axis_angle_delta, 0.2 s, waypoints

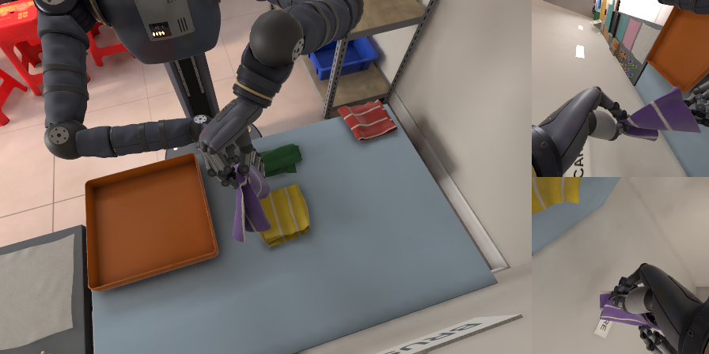R 626 69 238, 96 -21 17, 22 98 0, 0, tips 14 38 126, 25 49 125, 7 51 127, -10 40 59, -21 40 54. L 662 50 390, 57 0 -82, 1 100 0, 0, tips 14 -34 125, 25 -47 125, 8 -49 126, -10 -43 56, -22 -42 51. Base. Camera 900 44 847, -44 11 -89, 30 95 -3

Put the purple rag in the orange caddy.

right position: 0.0 0.0 -0.1; rotation: -0.01 -0.09 -1.00 0.5; thumb: 0.2 2.0 -0.7; index: -0.4 -0.9 -0.4; middle: -0.1 -1.0 -0.6; ring: 0.0 0.1 -0.2; little: 0.0 0.1 -0.2
left rotation: -0.07 -1.00 0.03 0.5; thumb: 0.2 -1.9 -0.6; index: -0.4 0.7 -0.3; middle: -0.3 0.9 -0.4; ring: 0.0 0.1 0.1; little: 0.1 0.1 0.1
base: 0.0 0.0 0.1
